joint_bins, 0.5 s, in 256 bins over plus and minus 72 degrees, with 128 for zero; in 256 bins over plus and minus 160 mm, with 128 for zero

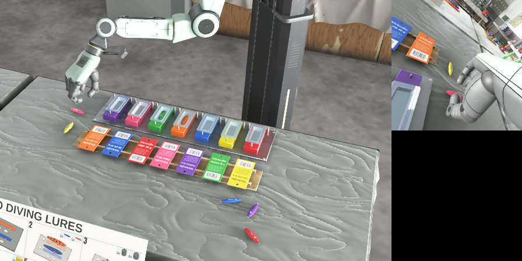R joints 13 9 87 26 -65 -47, 624 -29 56, 7 -3 -100, 87 48 5, 15, tips 22 32 129, 23 81 131, 8 52 90, -14 49 80. Torso joints 785. Base. Camera 875 1496 1113, -32 -72 -62, -92 39 2

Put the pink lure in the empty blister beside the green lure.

134 148 90 146 126 96 34 128 128 128 128 128 128 128 128 128 128 128 128 128 128 128 128
